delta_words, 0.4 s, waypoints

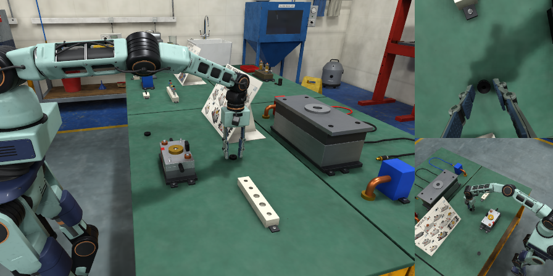R 103 521 957, 0 100 1, -98 0 -20, 44. Base. Camera 552, 0 43 90, 100 0 0

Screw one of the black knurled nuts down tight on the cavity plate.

R down 6 tipaway 0 B500500500
